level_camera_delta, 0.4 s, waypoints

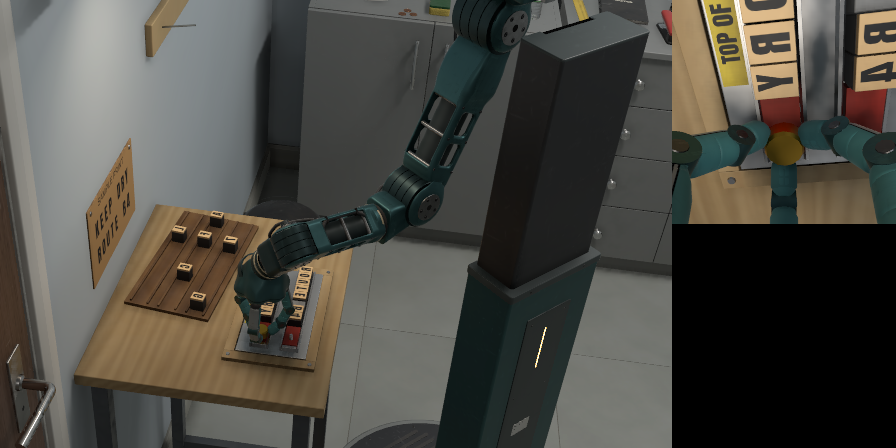R -55 1203 1332, 0 100 0, 74 0 -67, 21, tips 0 -19 152, 17 10 151, -15 9 152. Base. Camera 1239, 4 58 81, 100 -7 0

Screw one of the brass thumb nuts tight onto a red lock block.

R500500500500557500498t500500500i500500500m499501500 B500500500
